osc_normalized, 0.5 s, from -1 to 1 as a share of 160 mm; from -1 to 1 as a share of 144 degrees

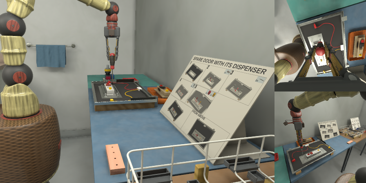R 494 244 188, 0 0 -100, 99 -13 0, 30. Camera 431 -1037 301, 17 95 -25, 99 -17 2

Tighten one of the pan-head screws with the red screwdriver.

[-0.013, 0.009, 0.004, 0.000, 0.003, 0.422, 1.00]
